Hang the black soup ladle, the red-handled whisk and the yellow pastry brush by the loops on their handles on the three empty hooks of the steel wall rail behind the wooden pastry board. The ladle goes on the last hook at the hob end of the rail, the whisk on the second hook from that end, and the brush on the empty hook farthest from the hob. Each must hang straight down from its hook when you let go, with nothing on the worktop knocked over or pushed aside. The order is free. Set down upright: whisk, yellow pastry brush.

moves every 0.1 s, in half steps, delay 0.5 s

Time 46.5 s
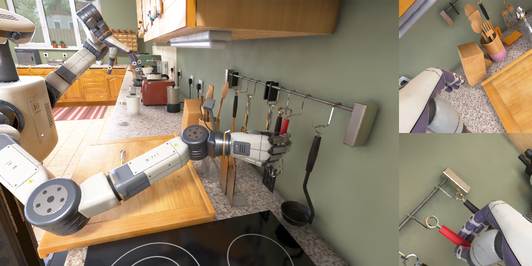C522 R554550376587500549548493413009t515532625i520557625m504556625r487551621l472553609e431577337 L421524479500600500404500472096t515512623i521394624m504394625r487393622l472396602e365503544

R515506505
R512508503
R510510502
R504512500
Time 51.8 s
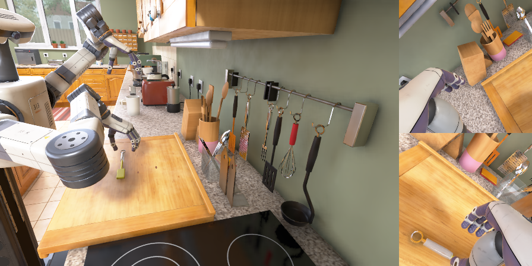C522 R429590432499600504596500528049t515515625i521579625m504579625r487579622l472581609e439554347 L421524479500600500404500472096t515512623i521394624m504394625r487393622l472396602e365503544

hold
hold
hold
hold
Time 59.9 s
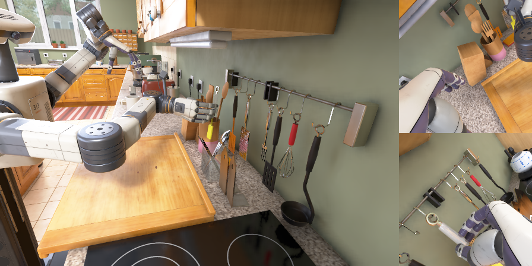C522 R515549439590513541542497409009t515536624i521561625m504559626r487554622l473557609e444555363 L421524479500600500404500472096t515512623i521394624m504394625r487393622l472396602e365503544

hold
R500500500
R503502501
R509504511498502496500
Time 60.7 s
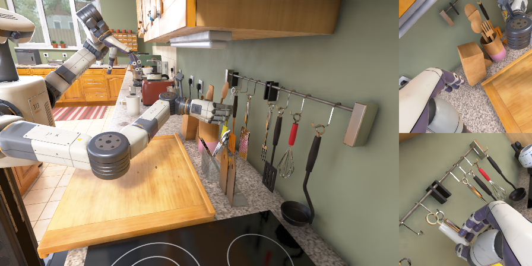C522 R527550441590513541542496409009t515536624i521561625m504559626r487554622l473557609e443565371 L421524479500600500404500472096t515512623i521394624m504394625r487393622l472396602e365503544

R524504510498502494500e495516528
R519504505e496512521
R517504504e496510517
R518502506
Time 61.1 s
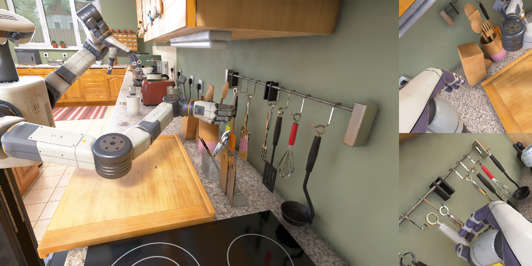C522 R530551445592509539540493408009t515536624i521561625m504559626r487554622l473557609e443568377 L421524479500600500404500472096t515512623i521394624m504394625r487393622l472396602e365504544

R518502506
R515504505
R512506503
R510512502t501517495m500491496
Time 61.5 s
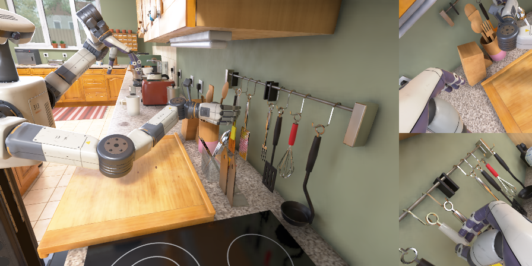C522 R536552447592506538538491408009t515536624i521561625m504559626r487554622l473557609e442572384 L421524479500600500404500472096t515512623i521394624m504394625r487393622l472396602e365503544

R507514501
R503510501
hold
hold
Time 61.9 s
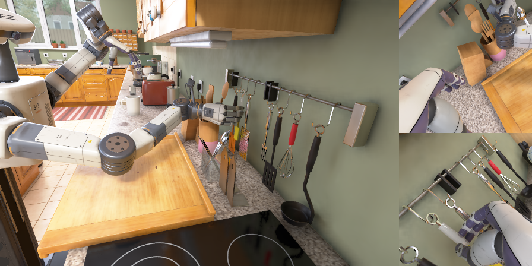C522 R539553448592506538538491408009t515536624i521561625m504559626r487554622l473557609e442572386 L421524479500600500404500472096t515512623i521394624m504394625r487393622l472396602e365503544

hold
Rt500513496i500493498m500493497
R499504498t500505499i500498499m500498499
Rt500499500i500501500m500501500r500501500l500501500
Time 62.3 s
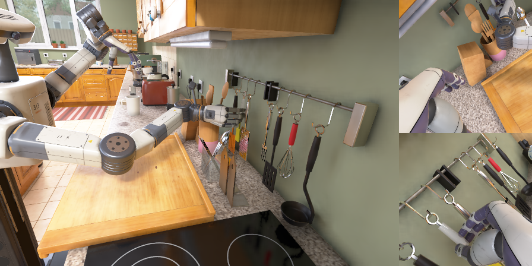C522 R540554448592506538538491408009t515535625i521560625m504559626r487554622l473557609e442572387 L421524479500600500404500472096t515512623i521394624m504394625r487393622l472396602e365503544

R495502498t500497500i500503500m500503500r500504500l500504500
R484502494t499495500i500505500m500505500r500506500l500506500
R469500487t499489499i500510500m500509499r500513500l499512500e493530479
R446498479t499492499i500506500r500511500l500511500e492540465
R427494472t500496499i500502500m500504499e492536451
R410490466m500501500e492528440
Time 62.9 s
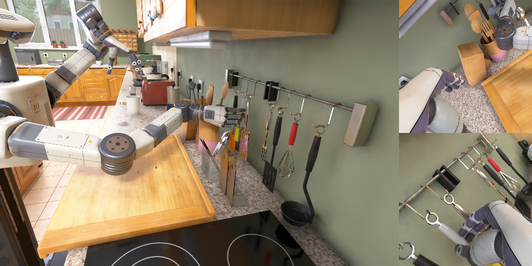C522 R539555448592506538538491408012t516534625i521562625m504560626r487555622l473557609e441572387 L421524479500600500404500472096t515512623i521394624m504394625r487393622l472396602e365503544

R402488463e491524439
R403488465e490520446
R411488468e487528464
R432490477e485532480
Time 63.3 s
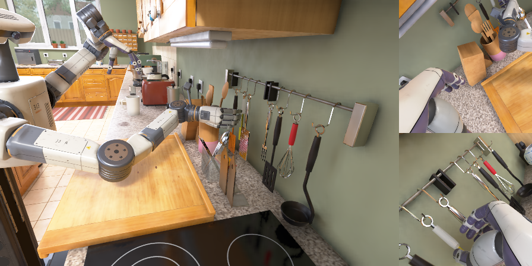C522 R531555445592506538538491408030t515525624i521570625m504569625r487567622l472569609e440579380 L421524479500600500404500472096t515512623i521394624m504394625r487393622l472396602e365504544

R451492482e488526488
R475494491
hold
hold
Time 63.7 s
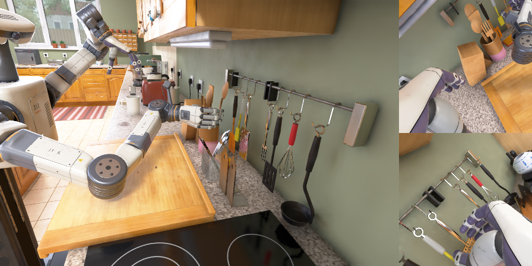C522 R513553438592506538538491408029t515525624i521568625m504569625r487569622l473571609e438583370 L421524479500600500404500472096t515512623i521394624m504394625r487393622l472396602e365503544

hold
R500500500
hold
hold
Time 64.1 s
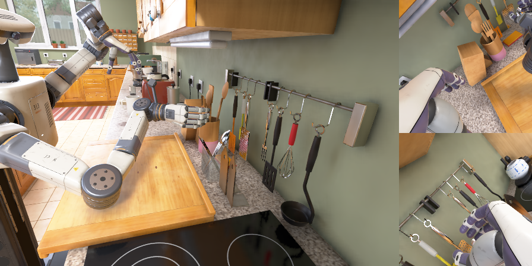C522 R504551435592506538538491408029t515525624i521568625m504569625r487569622l473571609e437587368 L421524479500600500404500472096t515512623i521394624m504394625r487393622l472396602e365503544

hold
hold
hold
hold
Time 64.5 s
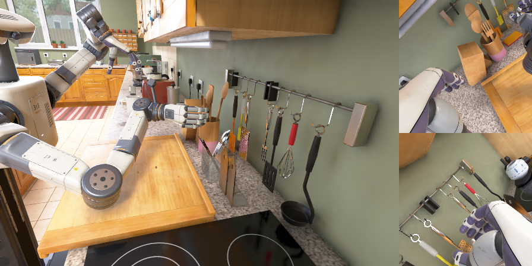C522 R504551435592506538538491408029t515525624i521568625m504569625r487569622l473571609e437587368 L421524479500600500404500472096t515512623i521394624m504394625r487393622l472396602e365503544

hold
hold
hold
hold
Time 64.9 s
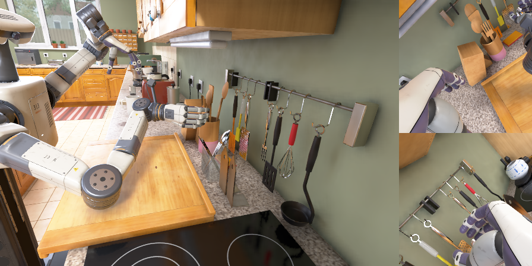C522 R504551435592506538538491408029t515525624i521568625m504569625r487569622l473571609e437587368 L421524479500600500404500472096t515512623i521394624m504394625r487393622l472396602e365503544

hold
hold
hold
hold
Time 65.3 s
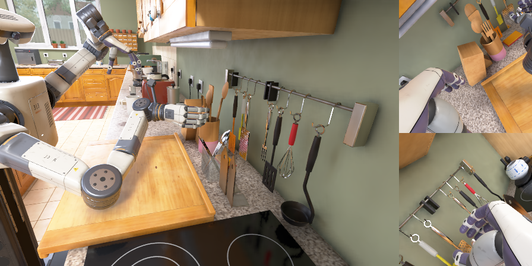C522 R504551435592506538538491408029t515525624i521568625m504569625r487569622l473571609e437587368 L421524479500600500404500472096t515512623i521394624m504394625r487393622l472396602e365503544

hold
hold
hold
hold
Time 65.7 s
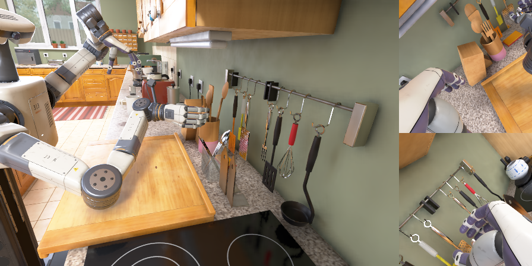C522 R504551435592506538538491408029t515525624i521568625m504569625r487569622l473571609e437587368 L421524479500600500404500472096t515512623i521394624m504394625r487393622l472396602e365503544

hold
hold
hold
hold
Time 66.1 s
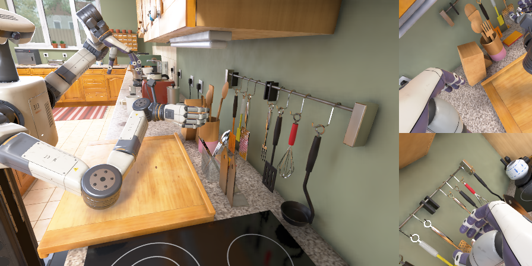C522 R504551435592506538538491408029t515525624i521568625m504569625r487569622l473571609e437587368 L421524479500600500404500472096t515512623i521394624m504394625r487393622l472396602e365503544

hold
hold
hold
hold
